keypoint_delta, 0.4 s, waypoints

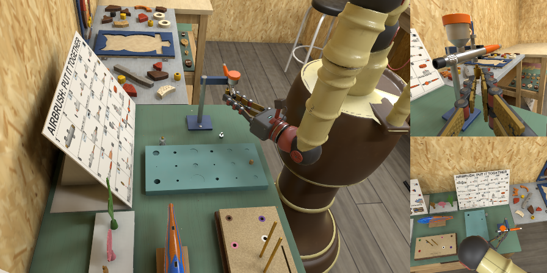R 134 593 812, -68 1 74, 73 5 68, 8. Base. Camera 713, 7 68 73, 100 -10 0

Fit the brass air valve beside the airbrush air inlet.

R501500498505500506494500496
